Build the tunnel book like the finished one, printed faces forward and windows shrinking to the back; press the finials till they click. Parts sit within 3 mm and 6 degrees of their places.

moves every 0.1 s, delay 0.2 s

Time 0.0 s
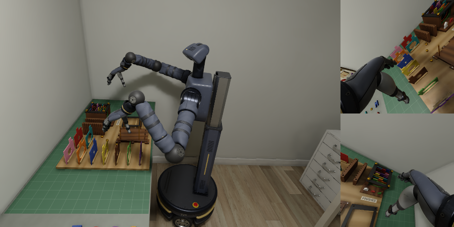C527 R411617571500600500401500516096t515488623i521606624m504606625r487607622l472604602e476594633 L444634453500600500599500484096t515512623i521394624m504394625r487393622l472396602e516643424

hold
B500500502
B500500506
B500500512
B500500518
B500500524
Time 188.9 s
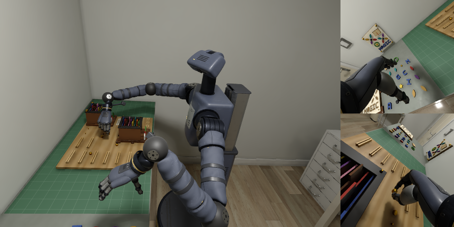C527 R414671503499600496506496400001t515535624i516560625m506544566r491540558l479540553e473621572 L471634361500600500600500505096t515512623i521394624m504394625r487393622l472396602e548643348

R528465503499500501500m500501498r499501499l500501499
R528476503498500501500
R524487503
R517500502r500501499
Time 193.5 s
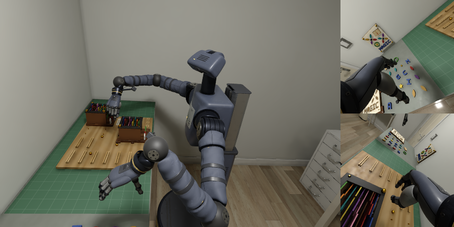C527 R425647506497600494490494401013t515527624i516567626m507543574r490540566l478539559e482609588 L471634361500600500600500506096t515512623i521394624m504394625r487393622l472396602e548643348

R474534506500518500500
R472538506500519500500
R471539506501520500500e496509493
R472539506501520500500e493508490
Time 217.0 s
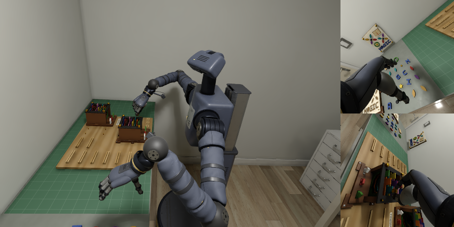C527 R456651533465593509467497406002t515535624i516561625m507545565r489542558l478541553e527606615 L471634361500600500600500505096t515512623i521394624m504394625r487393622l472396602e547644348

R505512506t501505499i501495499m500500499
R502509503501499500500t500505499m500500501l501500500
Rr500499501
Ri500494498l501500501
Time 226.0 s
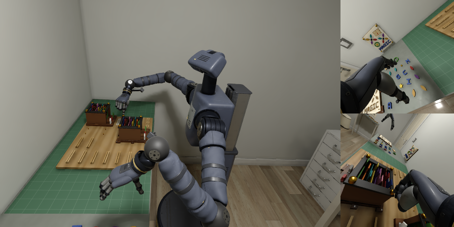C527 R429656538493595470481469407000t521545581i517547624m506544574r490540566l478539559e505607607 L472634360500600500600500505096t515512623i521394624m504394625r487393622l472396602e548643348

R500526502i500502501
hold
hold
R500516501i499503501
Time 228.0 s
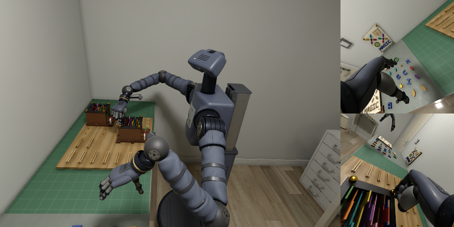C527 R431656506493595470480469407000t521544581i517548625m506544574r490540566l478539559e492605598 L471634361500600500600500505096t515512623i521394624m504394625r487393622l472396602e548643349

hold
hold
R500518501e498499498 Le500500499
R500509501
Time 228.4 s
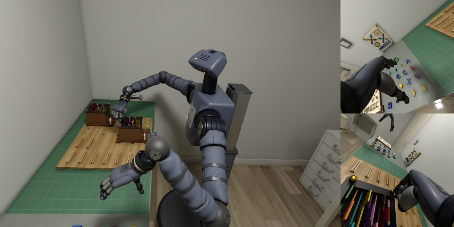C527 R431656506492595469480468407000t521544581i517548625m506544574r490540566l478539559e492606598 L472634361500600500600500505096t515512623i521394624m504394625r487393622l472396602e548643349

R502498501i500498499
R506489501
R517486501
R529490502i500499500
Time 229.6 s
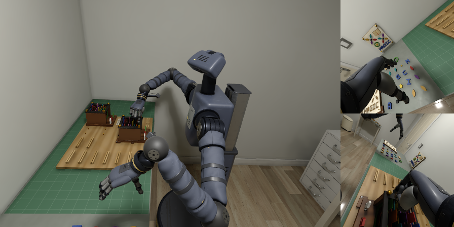C527 R461653508494596471480471406000t521544581i518546624m506544574r490540566l478539559e510601609 L471634361500600500600500505096t515512623i521394624m504394625r487393622l472396602e548643348

R500516500
R500520500i499502501
R500521501i499503501
Ri499504501
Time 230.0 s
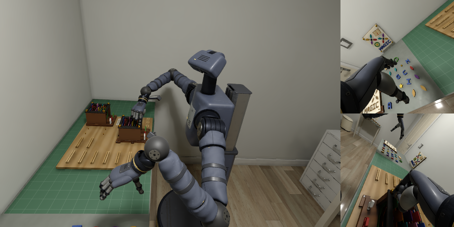C527 R462656508493595470480469407000t521544581i518545624m506544574r490540566l478539559e510603610 L472634361500600500600500505096t515512623i521394624m504394625r487393622l472396602e548643348

R499521501i499504501
hold
R499519500i499503501
R499511500
R499500500
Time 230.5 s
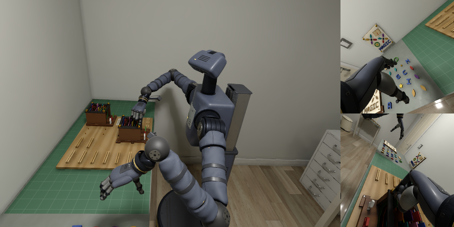C527 R462656509492595470480469407000t521544580i518546624m506544574r490540566l478539559e511603610 L472634361500600500600500505096t515512623i521394624m504394625r487393622l472396602e548644348

R503482501i499503501
R510464502i499504501e511488503
R520457506i500502501
R527462508i500501500
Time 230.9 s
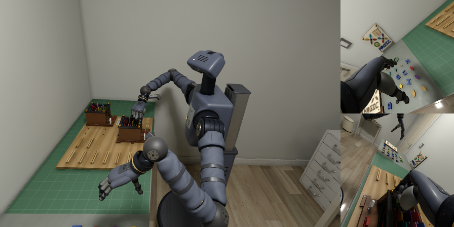C527 R462653509495596471480471406000t521544581i517547624m506544574r490540566l478539559e512603610 L470634361500600500600500506096t515512623i521394624m504394625r487393622l472396602e548644348

R523473507i500499500
R514484505i500499500
R506493502
R502498500
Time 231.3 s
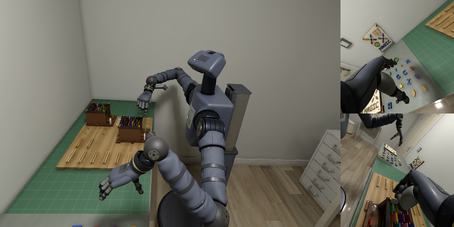C527 R472637512494596471480471406000t521544581i517548624m506544574r490540566l478539559e521601614 L471634361500600500600500506096t515512623i521394624m504394625r487393622l472396602e548643348

hold
hold
Ri500501501
Rt500500508i499510503m500500504r500500501
Rt498491529i499528505m499505522r500499514l500498506
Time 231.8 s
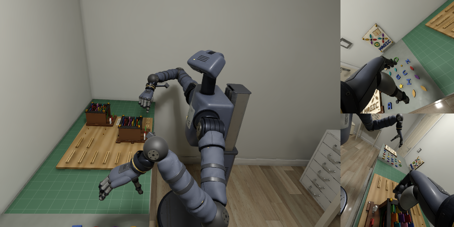C527 R473635512494596471480471406000t521544581i517547624m506544574r490540566l478539559e523601614 L471634361500600500600500506096t515512623i521394624m504394625r487393622l472396602e548643348

Rt496467542i501541503m498528543r499508538l500500526
Rt495449533i503546497m498551543r498544553l497525546
Rt497454515i502531496m499551527r498561541l493560538
Rt498472500i503520495m500537508r499551516l494562516
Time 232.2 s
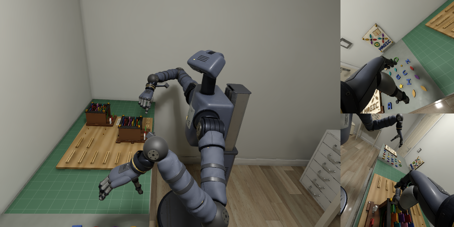C527 R473635512494596471480471406010t519536609i516573629m505549599r490539583l479536569e523601614 L471634361500600500600500505096t515512623i521394624m504394625r487393622l472396602e548643348

Rm500518501r500529500l498537497
Rr500513498l500514494
Ri501501500r500507499l500506497
Rt500499500
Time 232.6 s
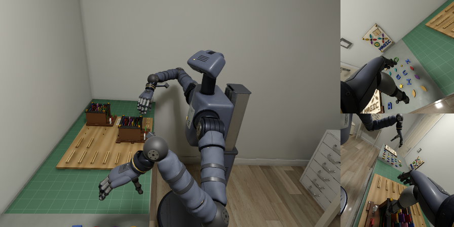C527 R473635512494596471480471406096t515489623i520605624m504604626r488600623l472598606e523601614 L471634361500600500600500505096t515512623i521394624m504394625r487393622l472396602e548643348

Rl500502499
hold
hold
hold
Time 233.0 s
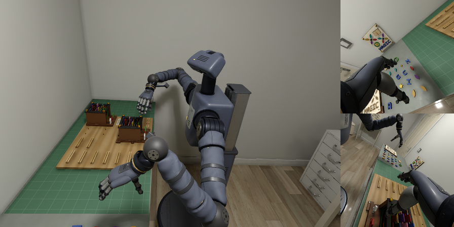C527 R473635512494596471480471406096t515488623i521606624m504606626r488607622l472604603e523601614 L471634361500600500600500505096t515512623i521394624m504394625r487393622l472396602e548643348

hold
hold
hold
hold
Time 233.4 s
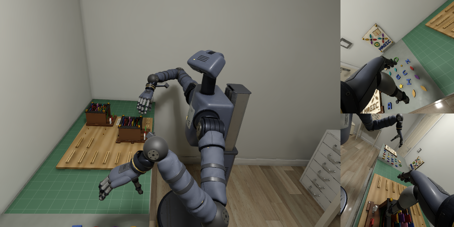C527 R473635512494596471480471406096t515488623i521606624m504606626r488607622l472604602e523601614 L471634361500600500600500506096t515512623i521394624m504394625r487393622l472396602e548643348

hold
hold
hold
hold
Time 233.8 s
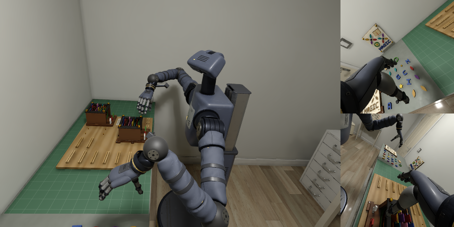C527 R473635512494596471480471406096t515488623i521606624m504606626r488607622l472604602e523601614 L471634361500600500600500505096t515512623i521394624m504394625r487393622l472396602e548643348

done
